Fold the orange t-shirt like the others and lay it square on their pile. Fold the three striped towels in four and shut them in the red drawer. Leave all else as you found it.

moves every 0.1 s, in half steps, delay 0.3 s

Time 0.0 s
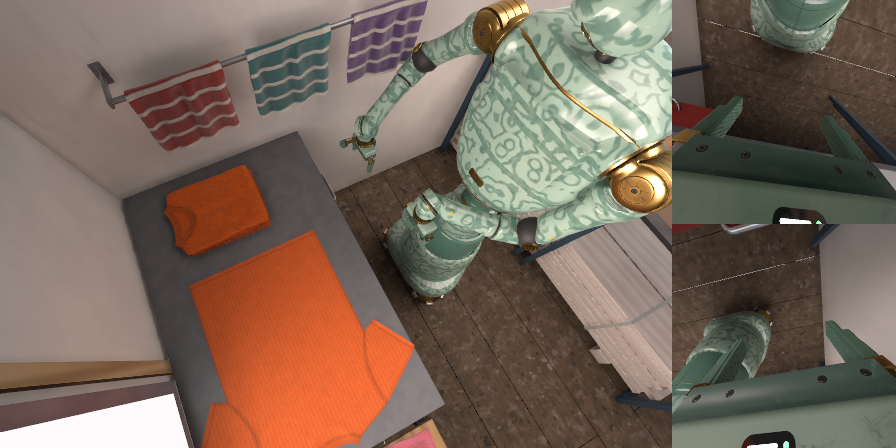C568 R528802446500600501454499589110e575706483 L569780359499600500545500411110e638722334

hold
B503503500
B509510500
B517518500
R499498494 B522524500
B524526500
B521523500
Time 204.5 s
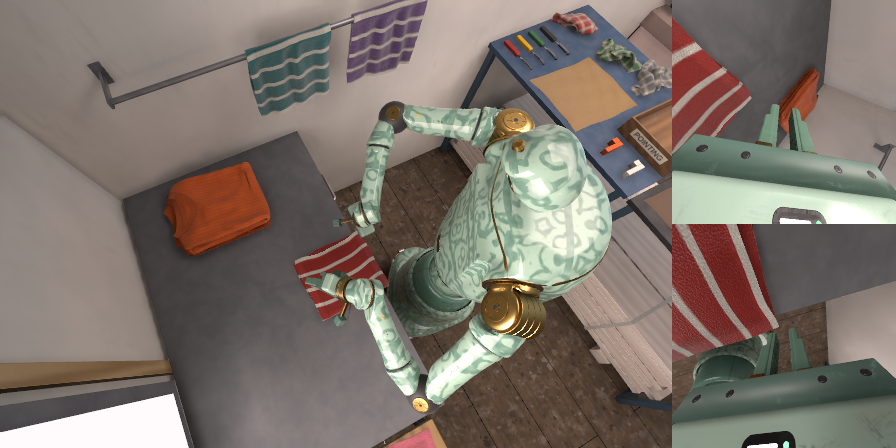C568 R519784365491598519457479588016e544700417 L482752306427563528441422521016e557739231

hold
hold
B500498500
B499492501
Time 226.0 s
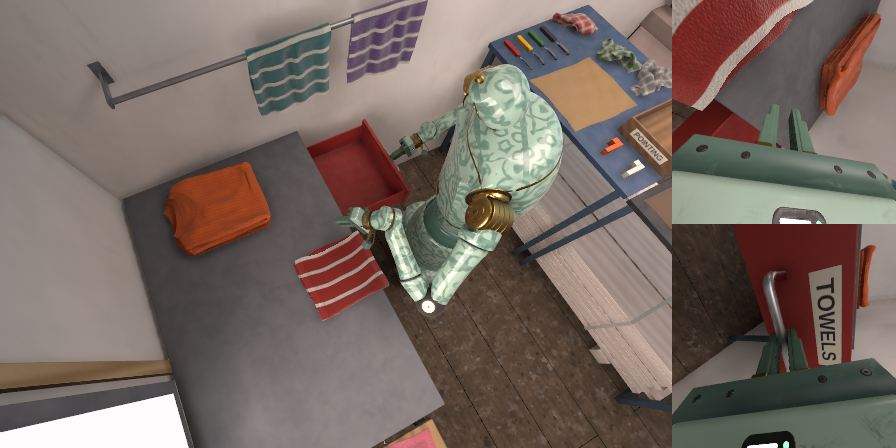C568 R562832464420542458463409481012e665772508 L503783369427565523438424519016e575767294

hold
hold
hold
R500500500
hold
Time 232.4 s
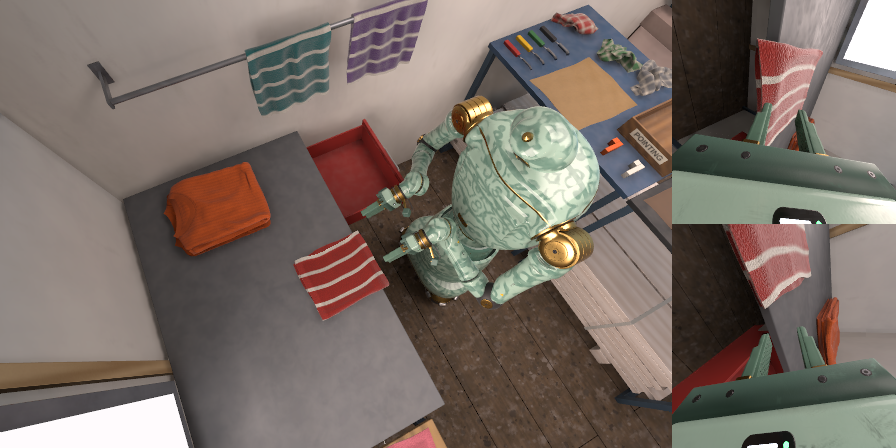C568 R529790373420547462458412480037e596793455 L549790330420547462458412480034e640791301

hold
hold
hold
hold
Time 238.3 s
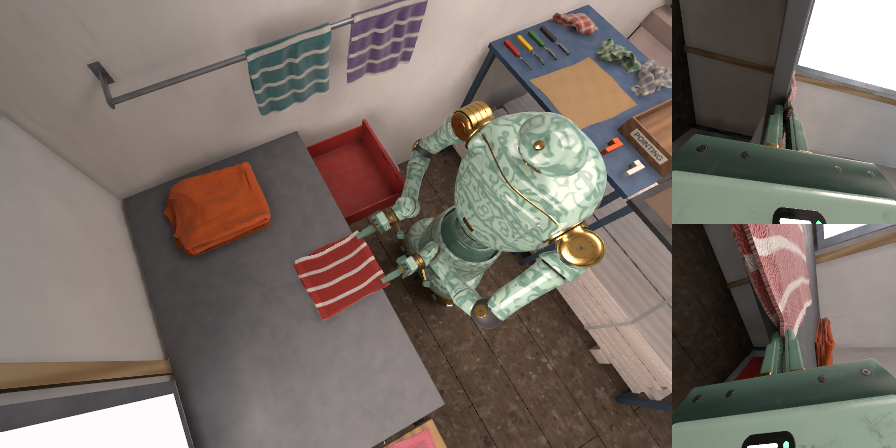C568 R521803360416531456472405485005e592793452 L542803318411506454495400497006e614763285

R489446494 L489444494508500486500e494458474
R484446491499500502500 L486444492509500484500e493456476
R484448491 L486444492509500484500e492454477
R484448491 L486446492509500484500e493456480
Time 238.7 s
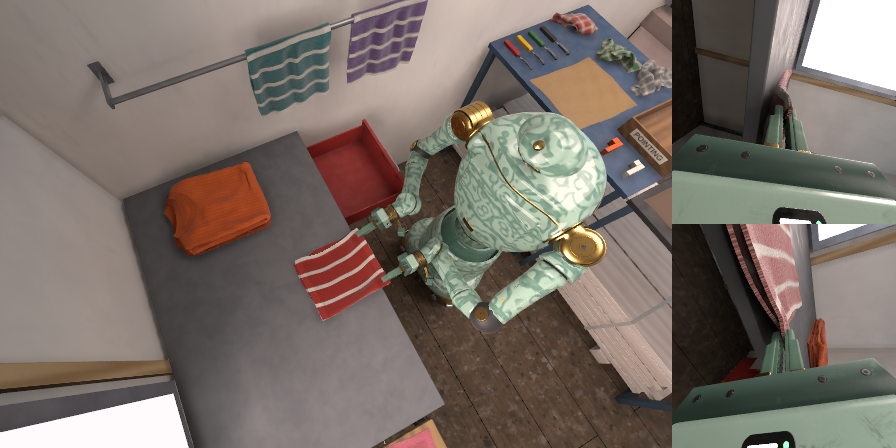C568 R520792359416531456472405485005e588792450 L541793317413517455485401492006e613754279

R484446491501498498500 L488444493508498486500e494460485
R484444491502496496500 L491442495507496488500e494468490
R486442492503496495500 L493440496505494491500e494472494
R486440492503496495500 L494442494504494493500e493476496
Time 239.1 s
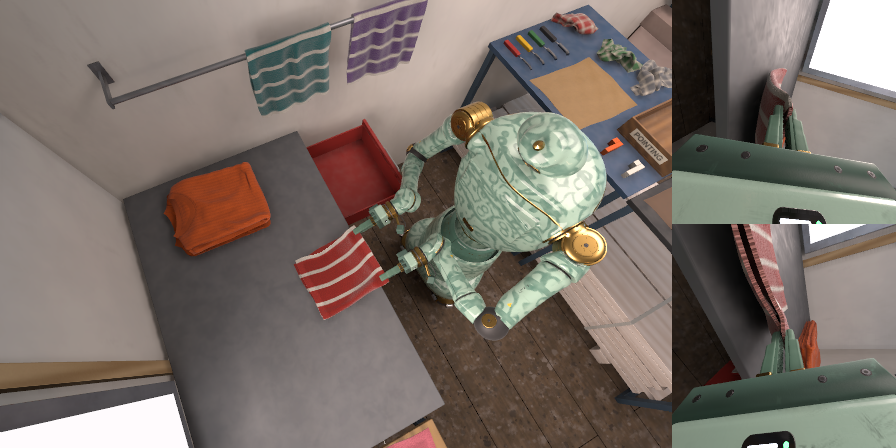C568 R516781357416531456472405485005e583792444 L538781315415530456474405486006e611745275

R486440492503494495500 L495440497504494493500e492476498
R488442493504494493500 L496442498504494493500e491478500
R491440495504494493500 L497442501503494495500e491478504
R495442497505494496500 L500444500503494495500e490480506
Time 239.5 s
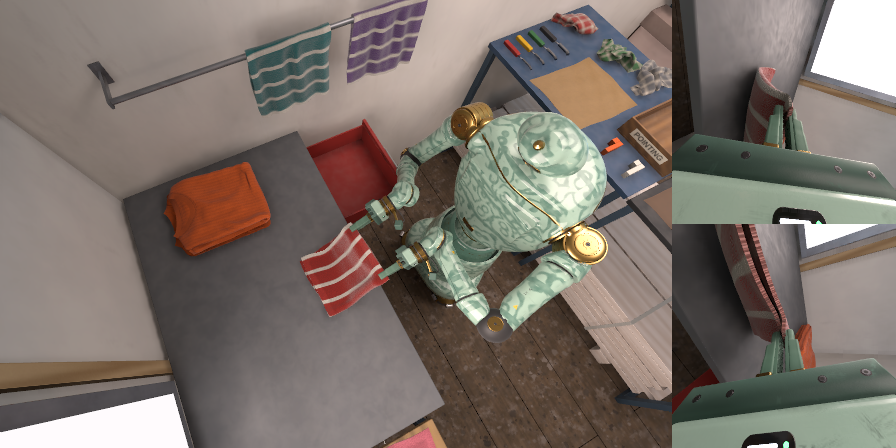C568 R513769356419536454469407482005e575790437 L537769314419537454468407482006e610739274

R499442497505490496500 L505442503505488496500e482470513
R502442496503484495500 L512442507505484496500e475470521
R505440496503480495500 L520440513503482495500e472452526
R506442497505480496500 L526442519503480495500e471410528
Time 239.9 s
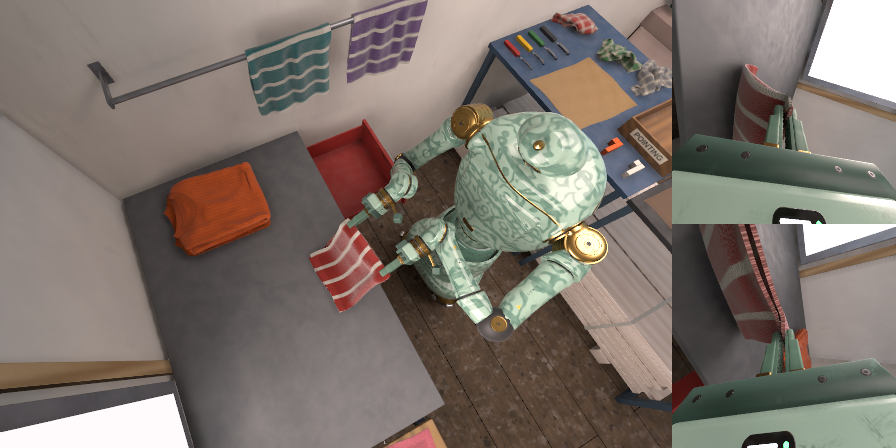C568 R511756355423541451466409478005e568786428 L536756314423542452464409478006e607734275

R506446497505480496500 L533444523505480496500e475364532
R506454497505480496500 L538454523505480496500e488346539
R506462497502480496500 L542464519503480495500e501352548
R511470497501482498500e485484503 L545470518503478495500e510372553
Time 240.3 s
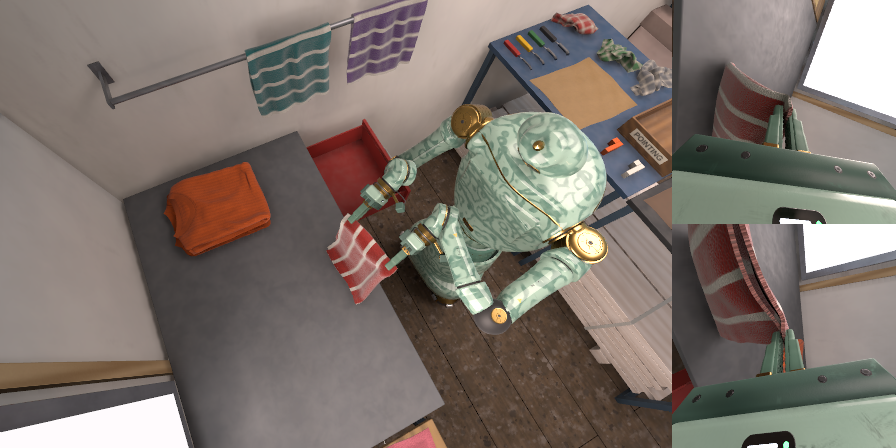C568 R512744354432545442466411471005e559779423 L541744317432545443465411471006e601716281

R520476497503482499500e480480503 L548474520504478497500e516386562
R529478498504480497500e477482504 L552480522504478497500e522398564
R536482497504480497500 L554482523504480497500
R544482499501480498500 L559482526504480497500
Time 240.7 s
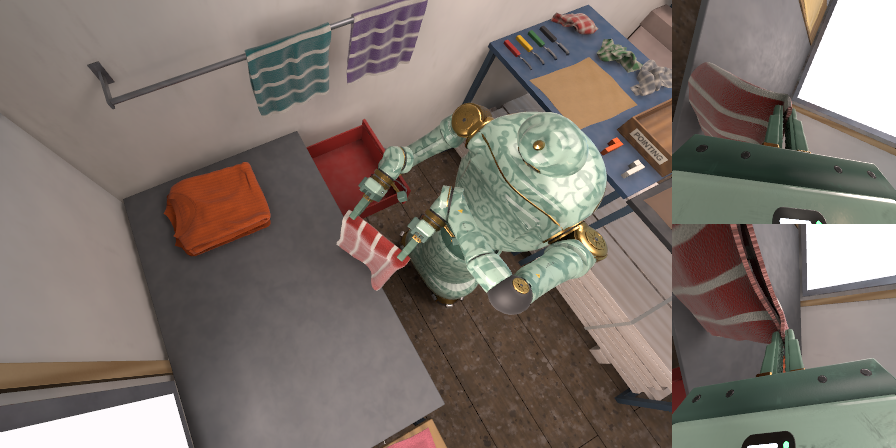C568 R514737353442547434469412465005e554774422 L550736321442548434468412464006e603687293

R550486500503480499500 L565486527502480496500
R553492499503480499500 L567492528501480498500
R538496501501486498500 L548496520503486499500e516470541
R518498501
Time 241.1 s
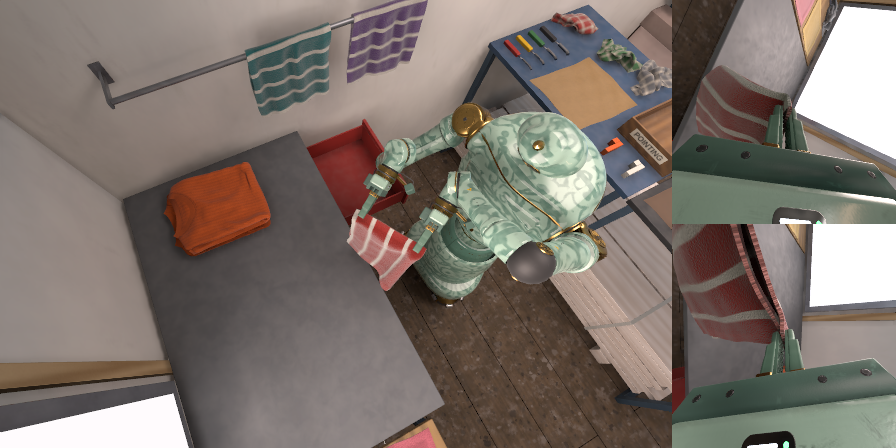C568 R522733352453549427473413459005e550770424 L562733326453550428473414458006e608671306

R504500497500498500500 L503500499501498498500
hold
hold
hold
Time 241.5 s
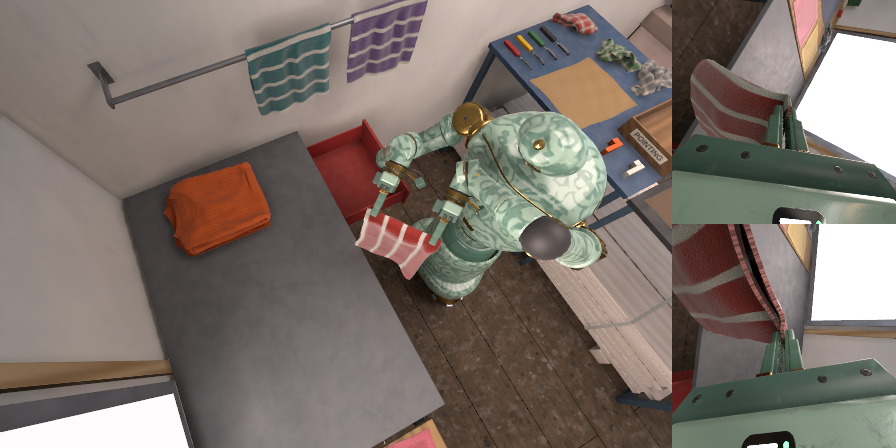C568 R528732352459550424476413456005e550770426 L570732330459551425476414455006e610667311

hold
hold
hold
hold
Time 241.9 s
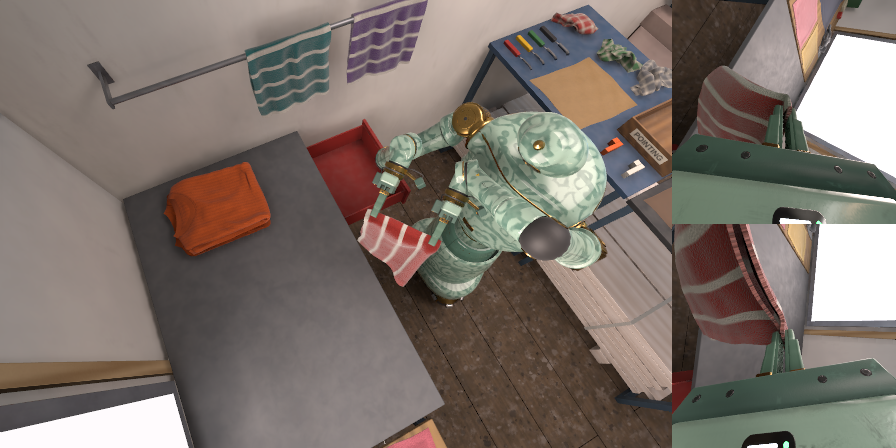C568 R528732352459550424476413456005e550770426 L570732330459551424476414455006e610667312

hold
hold
hold
hold
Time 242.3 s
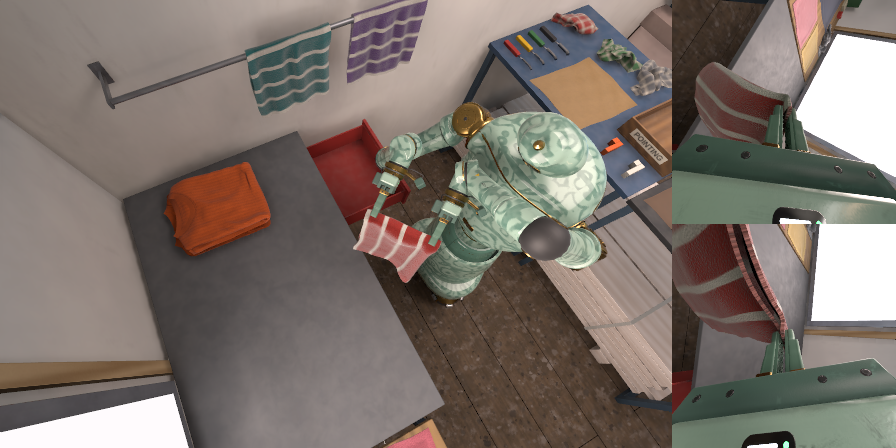C568 R528732352459550424476413456005e550770426 L570732330459551424476414455006e610667312

hold
hold
hold
hold
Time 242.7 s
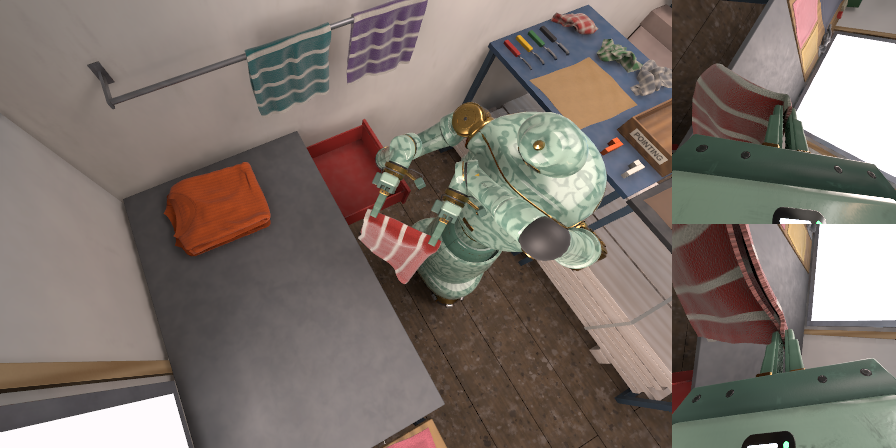C568 R528732352459550424476413456005e550770426 L570732330459551424476414455006e610667312

hold
hold
hold
hold
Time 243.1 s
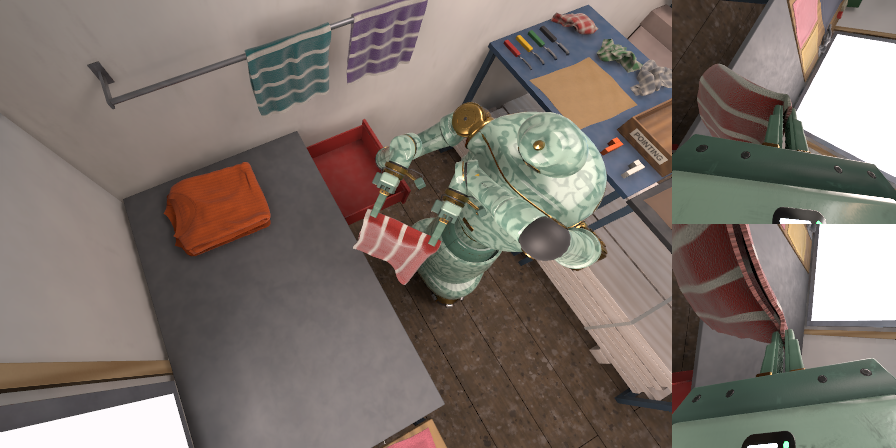C568 R528732352459550424476413456005e550770426 L570732330459551424476414455006e610667312

hold
hold
hold
hold
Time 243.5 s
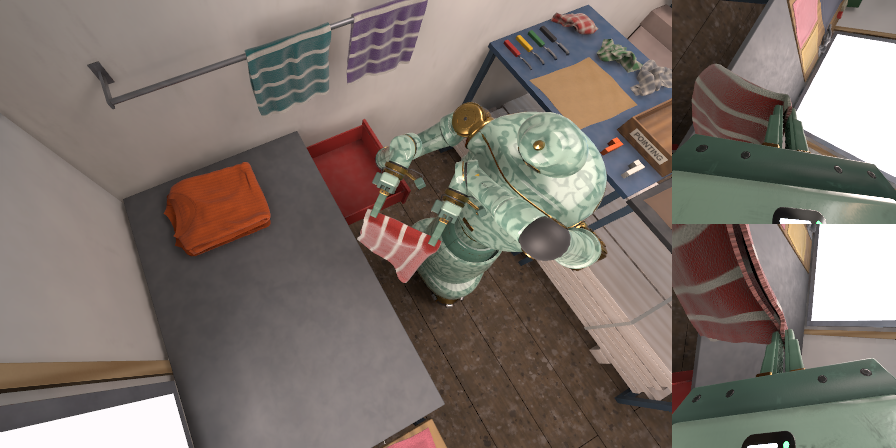C568 R528732352459550424476413456005e550770426 L570732330459551424476414455006e610667312

hold
hold
hold
hold
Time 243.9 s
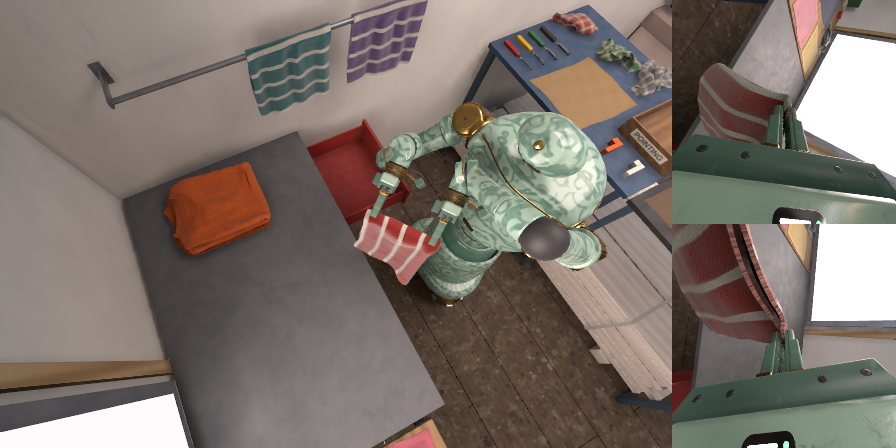C568 R528732352459550424476413456005e550770426 L570732330459551424476414455006e610667312

hold
hold
hold
B500500499
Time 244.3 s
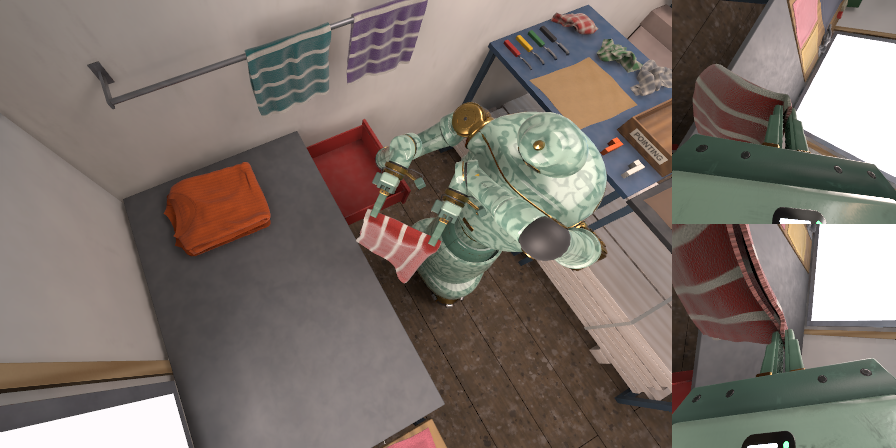C568 R528732352459550424476413456005e550770426 L570732330459551424476414455006e610667312

B501499493
B503496482
B506493468
B508490455
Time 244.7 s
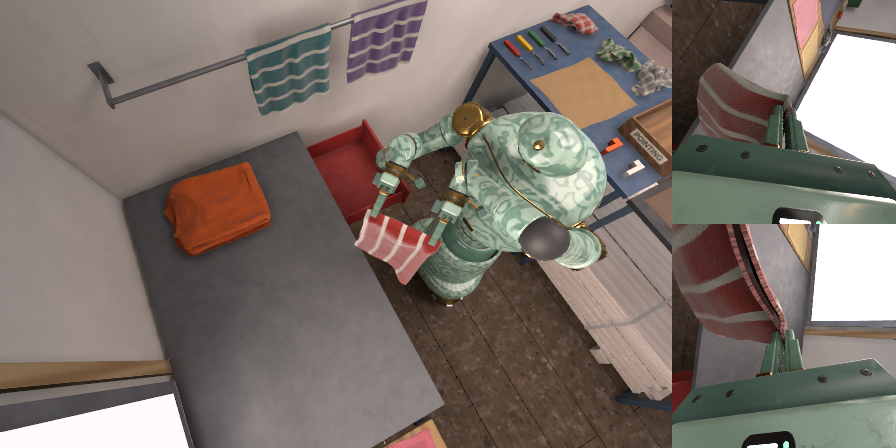C568 R528732352459550424476413456005e550770427 L570732330459551424475414455006e609667312

B510488444
B511486436
R501498503 B512484430
B512483426
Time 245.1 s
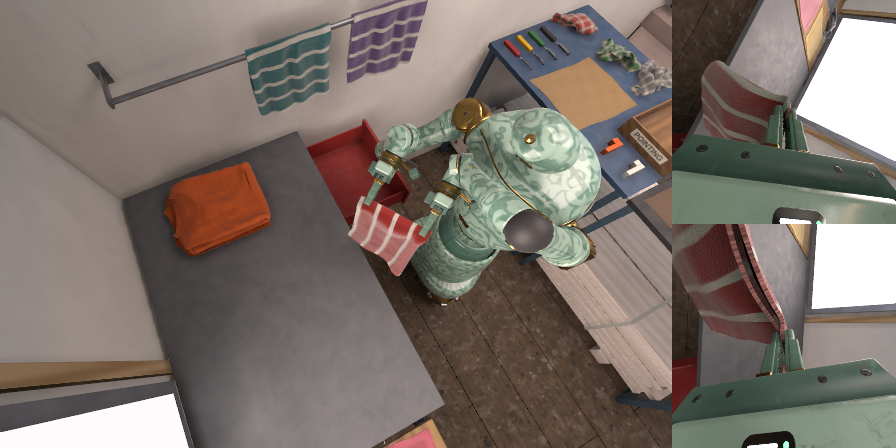C568 R521732368451550429472413459005e551770442 L560732341451551429471414458006e596667321

B513483424
B513484426
B512485430
B511486435
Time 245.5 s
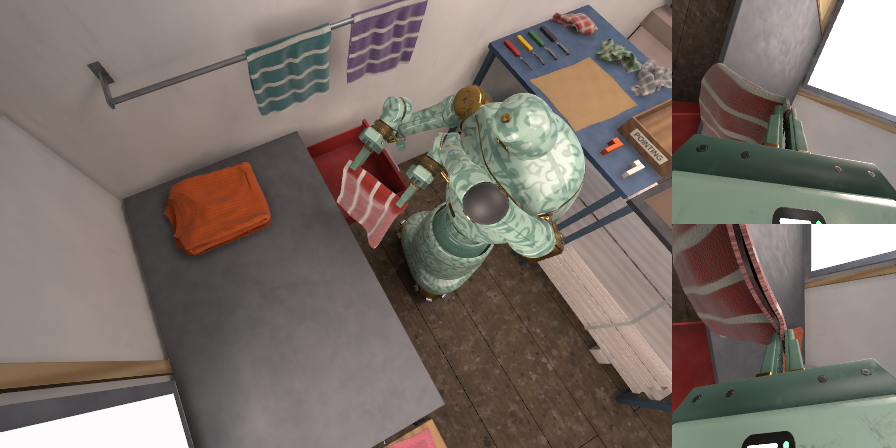C568 R512732403437550441464413466005e558770469 L545732368437551441463414465006e575667341

B509488444
B508490454
B506492465
B504495478
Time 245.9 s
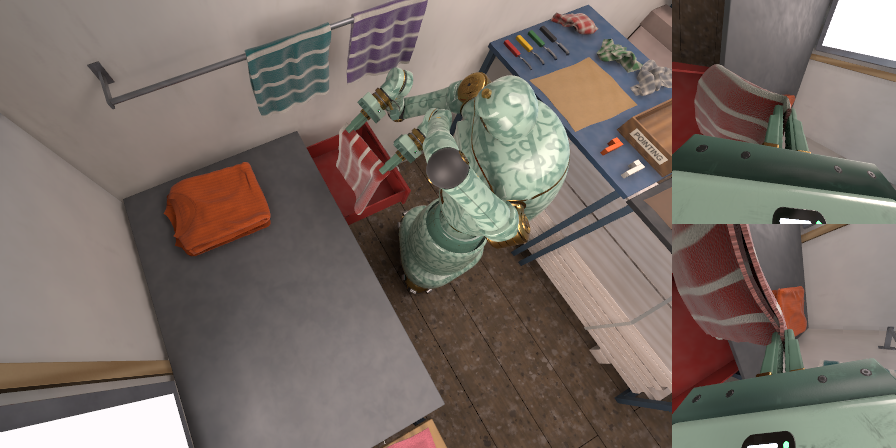C568 R511732436426550455458413474005e568770490 L536732395427551455456414473006e560667361

hold
hold
B500500500
hold
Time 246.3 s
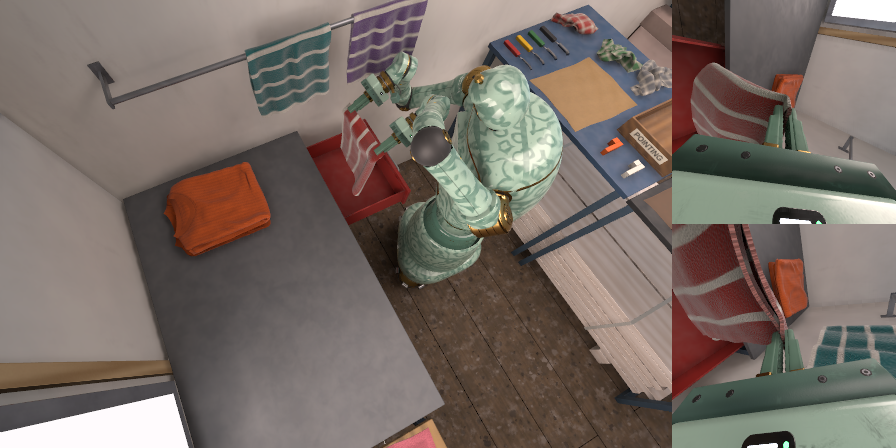C568 R513732451422550462455413478005e573770498 L533732408423551462454414477006e556667370

hold
hold
hold
hold
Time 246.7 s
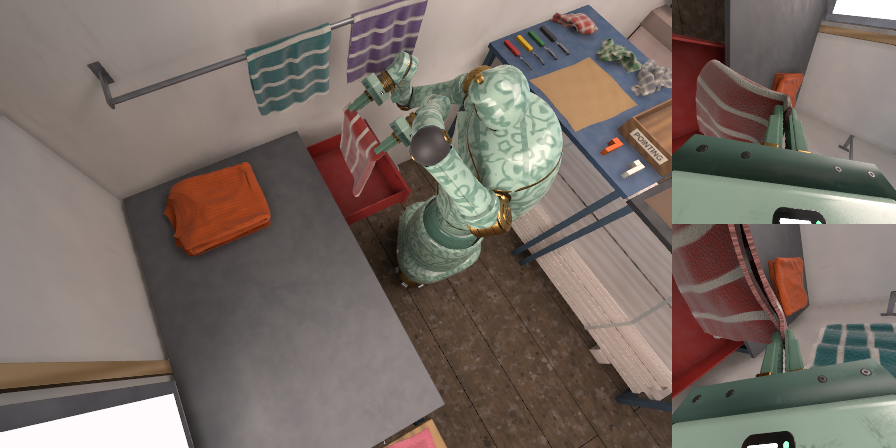C568 R513732451422550462455413478005e573770498 L533732408423551462454414477006e556667370

hold
hold
hold
hold
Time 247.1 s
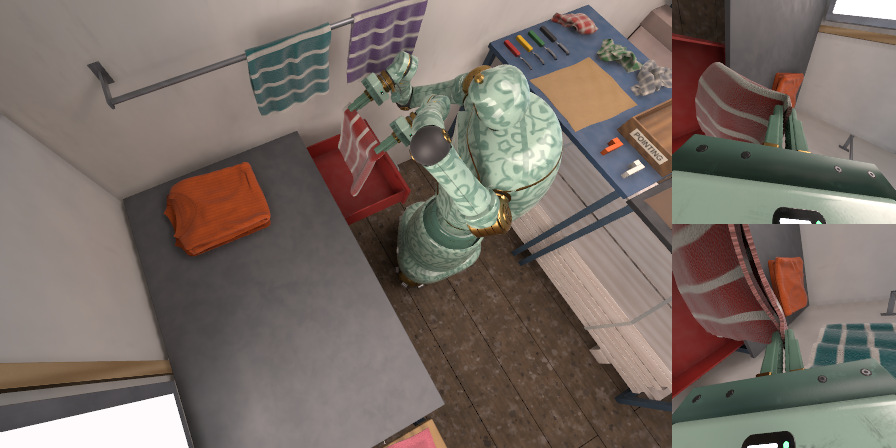C568 R513732451422550462455413478005e573770498 L533732408423551462454414477006e556667370

hold
hold
hold
hold
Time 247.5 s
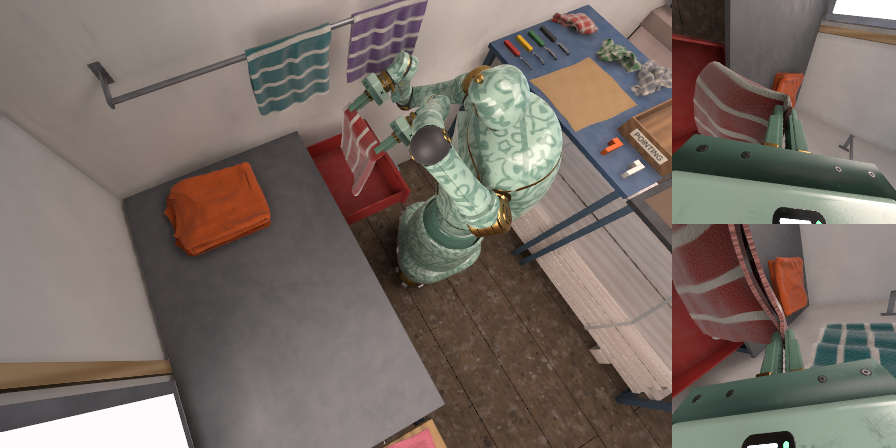C568 R513732451422550462455413478005e573770498 L533732408423551462454414477006e556667370

hold
hold
hold
hold
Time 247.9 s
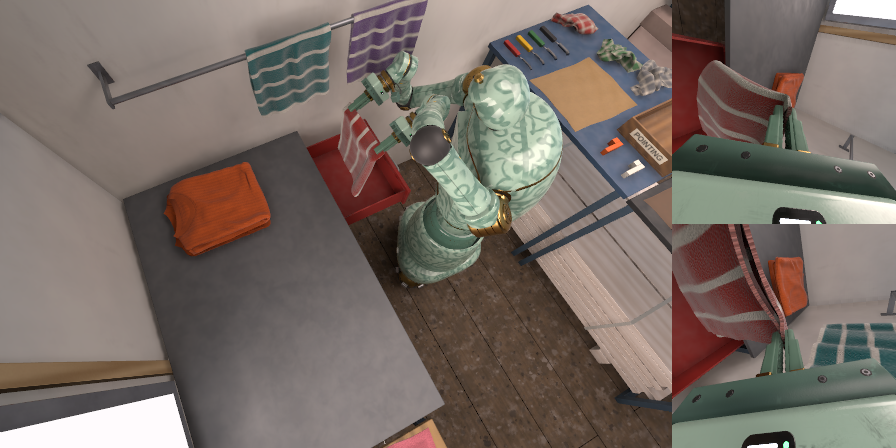C568 R513732451422550462455413478005e573770498 L533732408423551462454414477006e556667370

hold
hold
hold
hold
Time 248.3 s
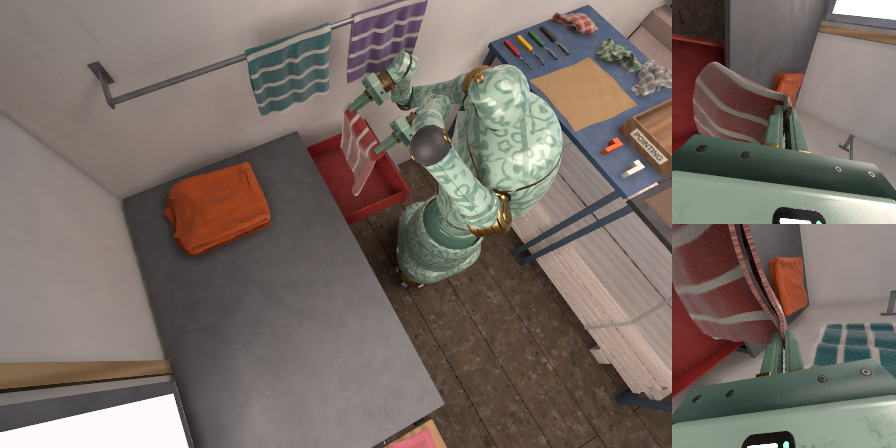C568 R513732451422550462455413478005e573770498 L533732408423551462454414477006e556667370

hold
hold
hold
hold
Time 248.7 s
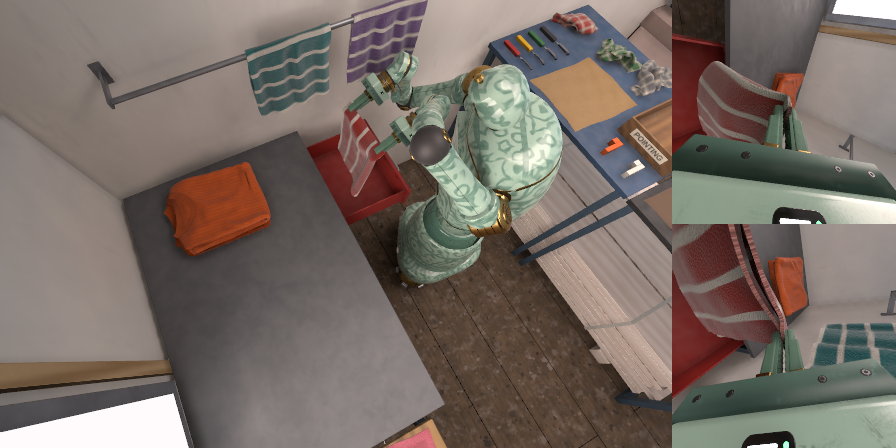C568 R513732451422550462455413478005e573770498 L533732408423551462454414477006e556667370

hold
hold
R509520507503500494500 L511520507503500494500
R518542516507500487500 L518540516505500487500
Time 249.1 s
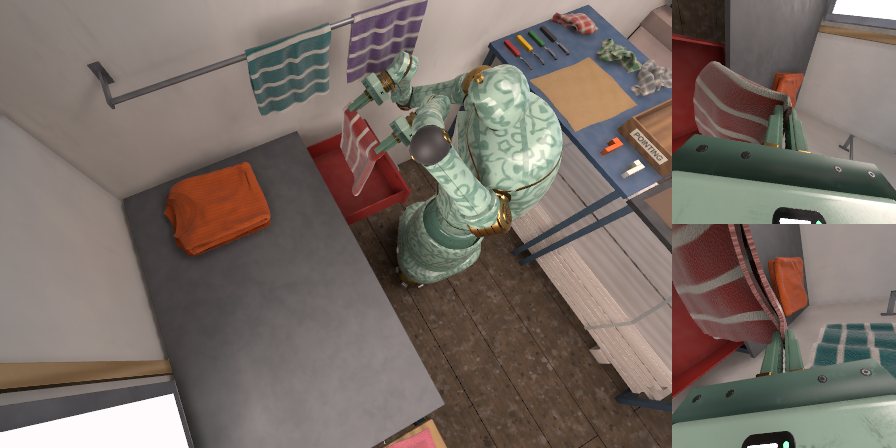C568 R513732451422550462455413478005e573770498 L533732408423551462454414477006e556667370

R521550520506500485500 L521548520506500485500
R519550520506500483500e527510521 L521550520508500485500e478534515
R518550516508500483500e524508517 L520550518508500485500e475538513
R516552516508500485500 L518550516508500485500e475540511
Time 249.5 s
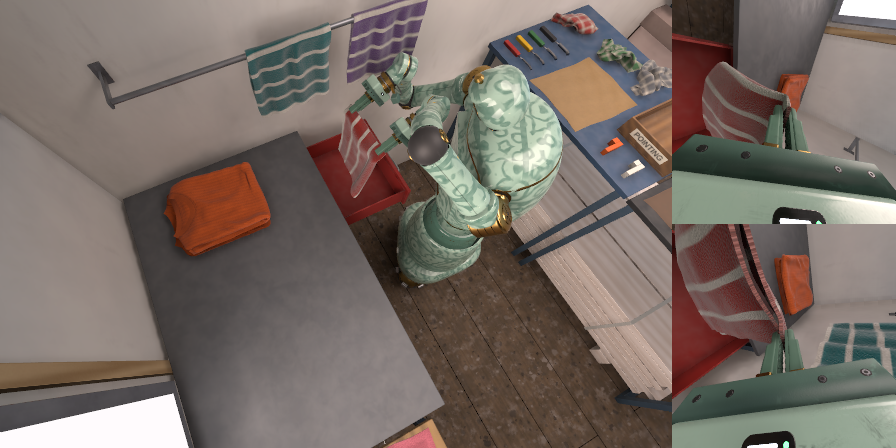C568 R515738453425555463451417475005e578771502 L536737410426556463449417475006e554671372

R516550516508500485500 L518550516508502487500e475540507
R516550516508500485500 L518550516508502487500e477542509
R516552516508500485500 L516550516506500485500e477544509
R514552516508500485500 L516550516506500483500
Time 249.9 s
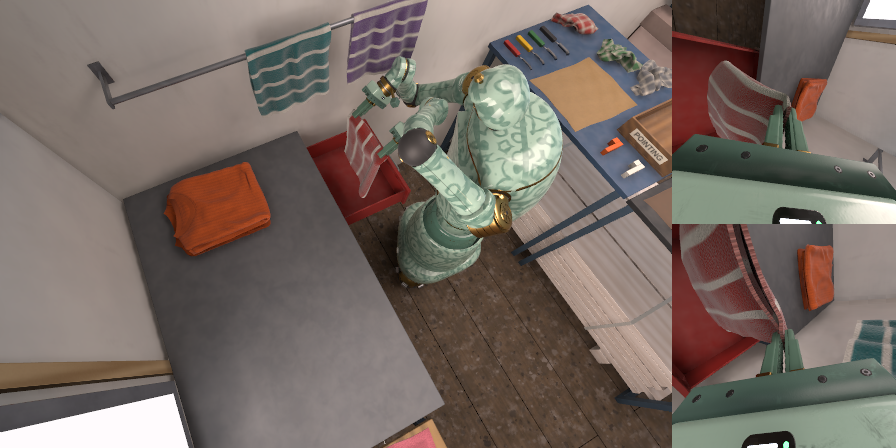C568 R519749457432565466441424471005e583773505 L540749414433566467441425471006e549679375

R514552516508500485500 L514552516508500485500
R514552514508500485500 L514552514508500485500
R514552514508500485500e519508508 L514552512508500485500
R512546515506500485500e517510504 L512548513508500485500
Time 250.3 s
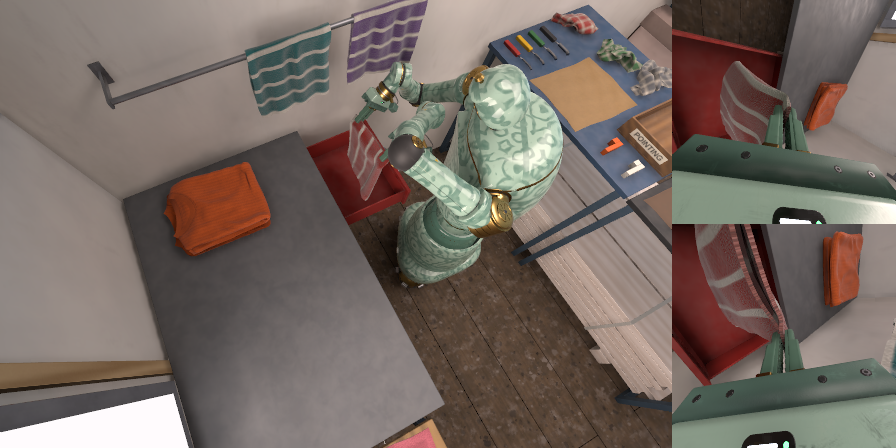C568 R522760460440574470433433467005e590775508 L543760418440574470433433468006e544689377

R507530509 L507530507
hold
R502498500502502500500
L502498500
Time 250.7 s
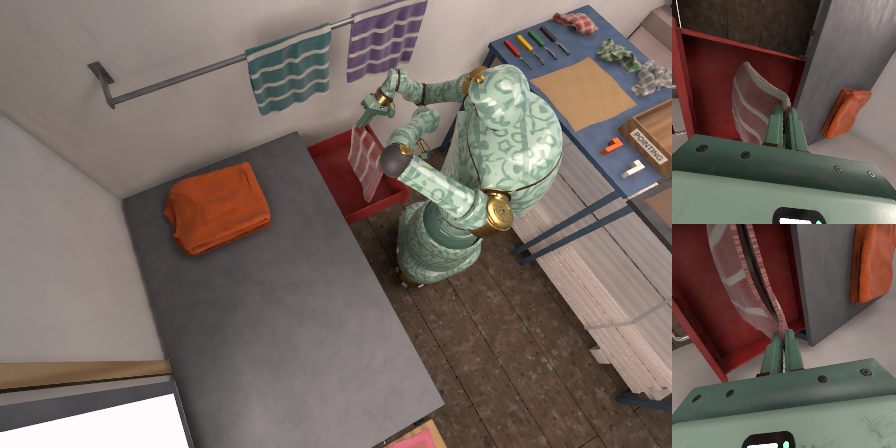C568 R524771463448582474427442464005e594777509 L545771420448582474427442464006e541698377

hold
hold
hold
hold
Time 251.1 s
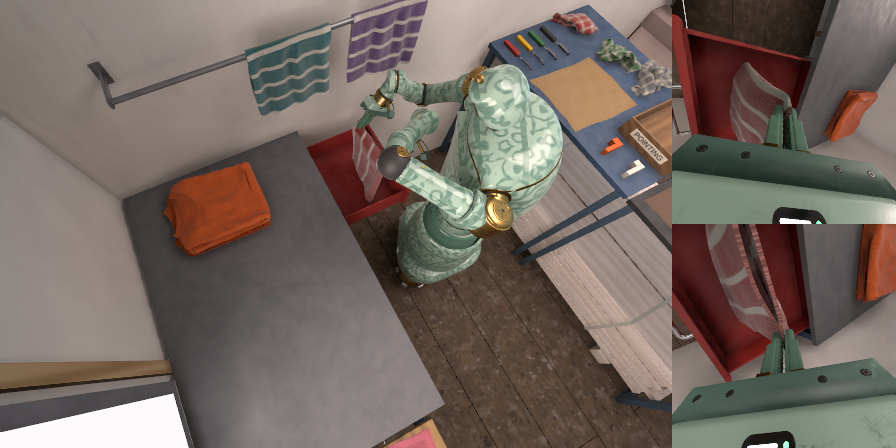C568 R525771463448582475426443464005e593777509 L545771421448582475427442464006e541698377

hold
hold
hold
hold
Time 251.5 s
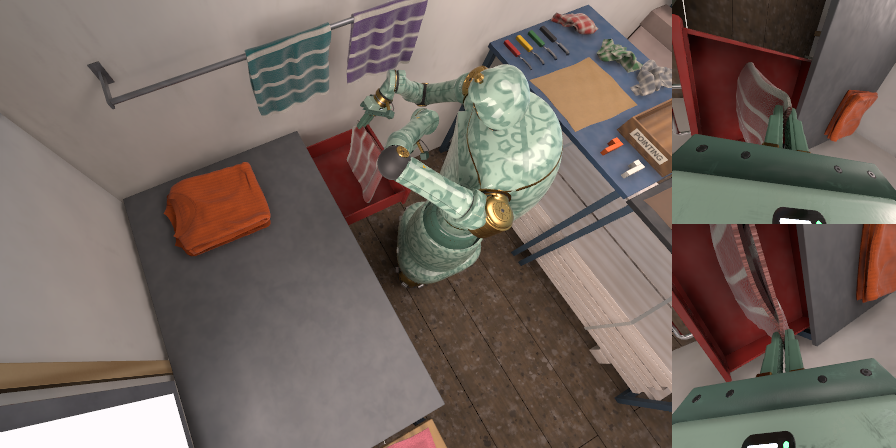C568 R525771463448582475426443464005e593777509 L545771421448582475427442464006e541698377

hold
hold
hold
hold
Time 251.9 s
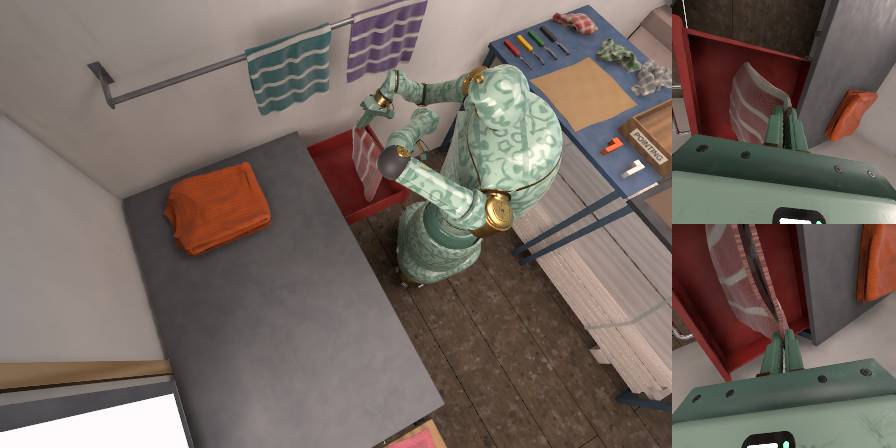C568 R525771463448582475426443464005e593777509 L545771421448582475427442464006e541698377

R502500500
hold
hold
hold
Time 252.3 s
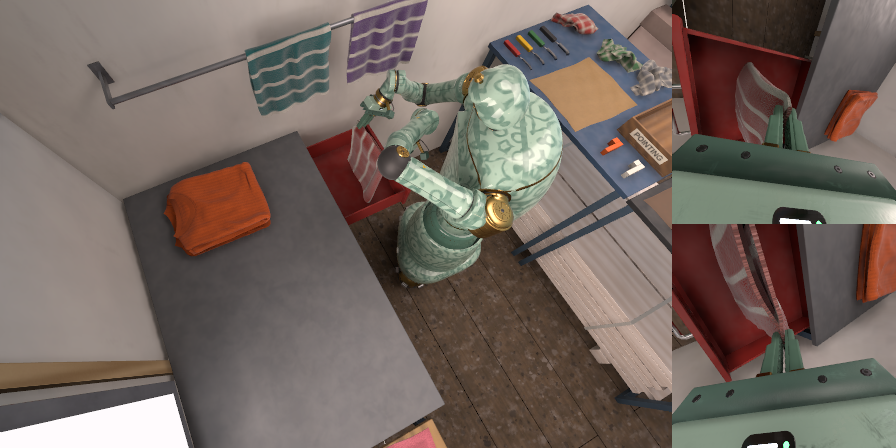C568 R525771463448582475426443464005e593777509 L545771421448582475427442464006e541698377

hold
hold
hold
hold
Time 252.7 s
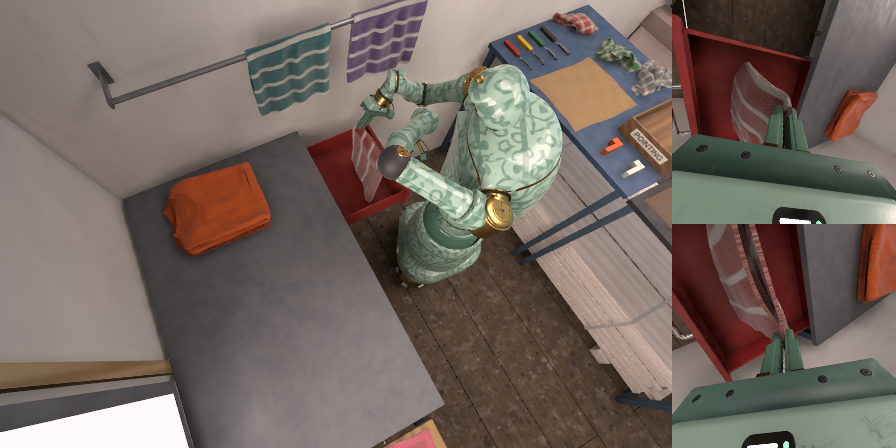C568 R525772463448582475426443464005e593777509 L545771421448582475427442464006e541698377

hold
hold
hold
hold
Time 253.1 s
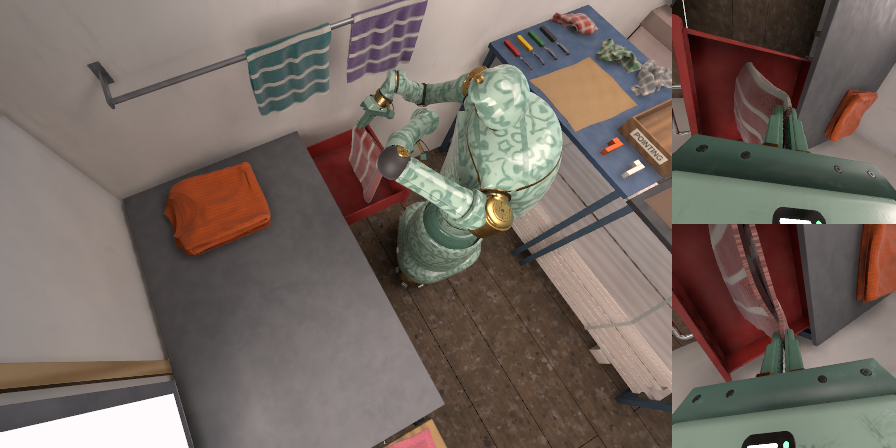C568 R525772463448582475426443464005e593777509 L545771421448582475427442464006e541698377

hold
hold
hold
hold
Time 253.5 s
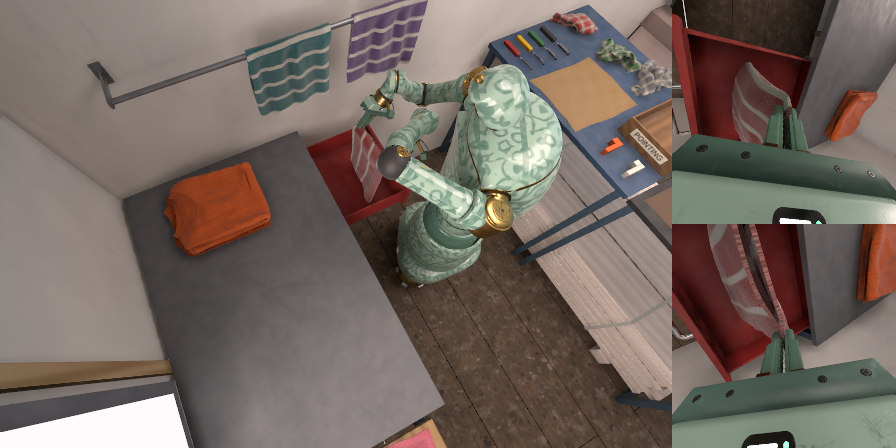C568 R525772463448582475426443464005e593777509 L545771421448582475427442464006e541698377

hold
hold
R487512493502498498500 L489512495502500498500
R474524487502498496500 L474524489502500496500e479534472
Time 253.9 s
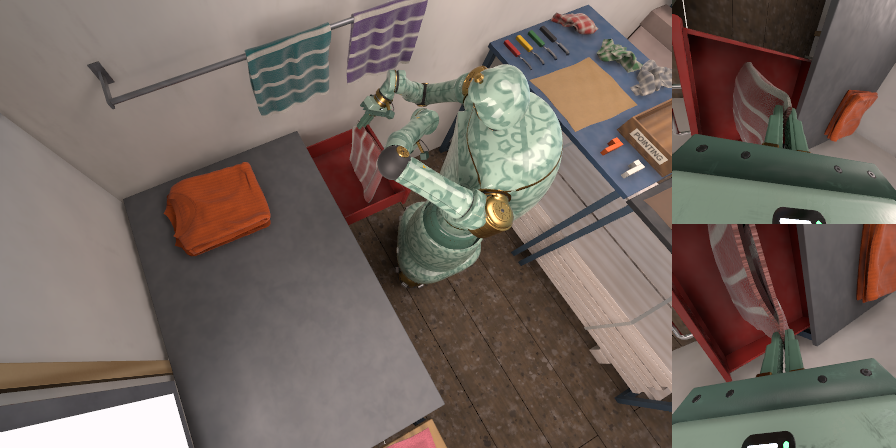C568 R525772463448582475426443464005e593777509 L545771421448582475427442464006e541698377

R468528484502500496500 L466528486503500496500e476540465
R468524486 L468524486503500496500e480536466
R470520483502500498500 L470520485502500496500e482532464
R470518483503500494500 L468518484503500496500
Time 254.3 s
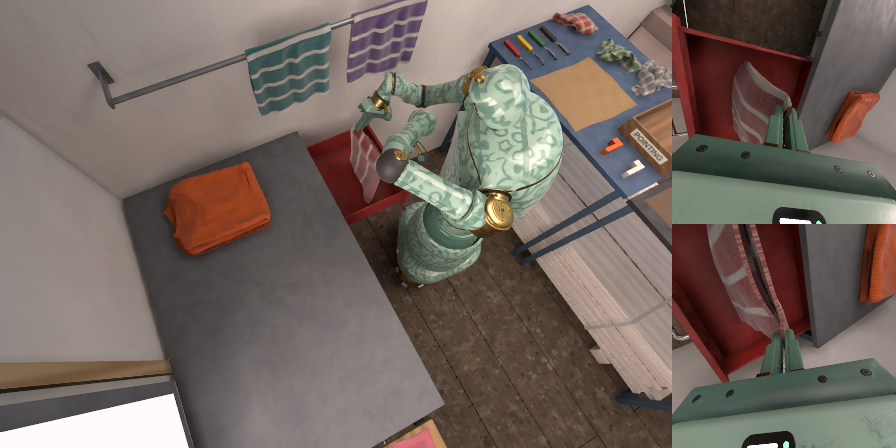C568 R521775462450583475425444463005e591779505 L542774419450583475426444463006e537703373

R466516482505500493500 L466516482503500494500
R466514482505500493500 L466516482505502491500
R468512482503500492500e466492470 L466514482505500491500
R468514484503500492500 L468516482505500491500
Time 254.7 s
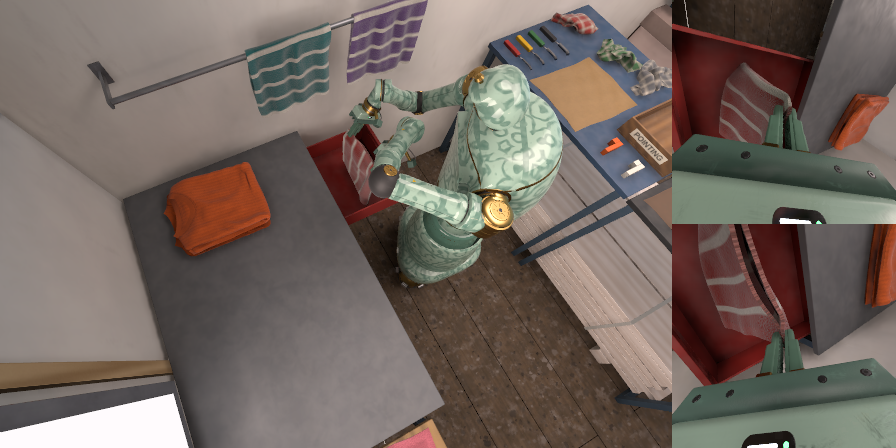C568 R514780459453585477423448462005e586779499 L535779416453585477424448462006e534710364

R468518484505500491500 L470520483505500491500
R472522483505500491500 L472522485505500491500
R474526485505500491500 L472526485505500491500
R474528487505500493500 L474530485505500491500
